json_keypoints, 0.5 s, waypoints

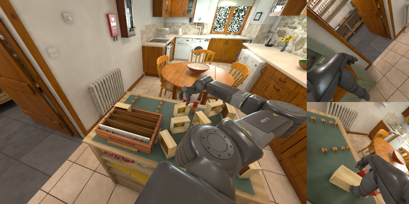R 185 -706 153, 1 -1 -100, 78 -62 1, 55, tips 15 12 124, 24 81 125, 6 82 125, -10 40 66, -22 39 59. L 456 427 532, 0 0 -100, -100 0 0, 96, tips 15 12 123, 21 -106 124, 4 -106 125, -13 -107 122, -28 -104 102. Base. Head -57 38. Camera 37 -74 623, 43 -66 -62, -84 -54 0
{"right": {"points": [183.1, -705.7, 272.9, 155.3, -683.3, 152.4, 214.1, -729.7, 153.4], "thumb": [15.2, 11.6, 124.3], "index": [23.7, 81.5, 125.4], "middle": [6.5, 81.5, 125.1], "ring": [-10.0, 40.1, 65.7], "little": [-21.7, 38.6, 59.4]}, "left": {"points": [456.1, 427.7, 651.5, 397.9, 427.2, 531.6, 513.9, 427.2, 531.4], "thumb": [15.0, 12.0, 123.1], "index": [21.1, -105.7, 124.2], "middle": [4.0, -106.2, 125.3], "ring": [-12.6, -106.9, 121.5], "little": [-28.1, -104.4, 102.2]}, "base": [0.0, 0.0, 0.000], "head": [-0.999, 0.661]}

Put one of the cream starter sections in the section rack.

{"right": {"points": [186.0, -705.3, 266.0, 158.1, -682.8, 145.5, 216.9, -729.3, 146.5], "thumb": [15.4, 11.7, 124.3], "middle": [6.4, 81.7, 125.1], "ring": [-10.3, 40.7, 64.4], "little": [-21.3, 39.3, 58.9]}, "left": {"points": [456.6, 427.4, 651.4, 398.3, 427.1, 531.6, 514.3, 427.2, 531.3]}, "base": [-0.3, -0.1, 0.000], "head": [-0.988, 0.663]}
